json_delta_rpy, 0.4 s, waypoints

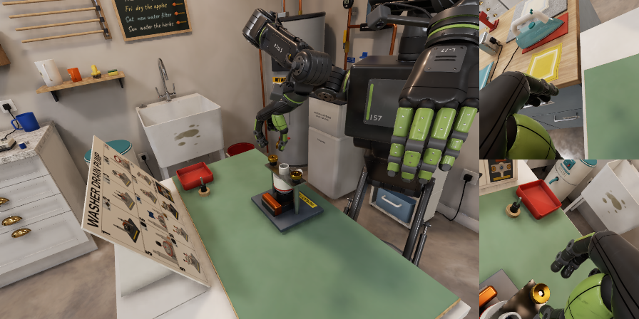R 419 -217 195, 1 2 -100, -4 -100 -2, 42, tips 16 19 124, 24 75 125, 6 76 125, -10 40 66, -21 39 59. L 526 96 304, 0 0 -100, -100 0 0, 96, tips 15 12 123, 21 -106 124, 4 -106 125, -13 -107 122, -28 -104 102. Base. Camera 911 131 496, -62 -61 -49, -64 76 -12

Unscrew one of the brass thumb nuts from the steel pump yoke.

{"right": {"position": {"x": -0.3, "y": -3.0, "z": -23.5}, "rotation": {"roll": 0.1, "pitch": 0.5, "yaw": -28.6}, "grip": 0.39, "thumb": {"thumb_x": -0.9, "thumb_y": 0.0, "thumb_z": -0.2}, "index": {"index_x": 0.2, "index_y": -0.7, "index_z": -0.1}, "middle": {"middle_x": 0.0, "middle_y": -1.2, "middle_z": -0.3}, "ring": {"ring_x": 0.0, "ring_y": -0.4, "ring_z": -0.1}, "little": {"little_x": 0.0, "little_y": 0.1, "little_z": 0.5}}, "left": {"position": {"x": 0.9, "y": -0.6, "z": 0.1}}}
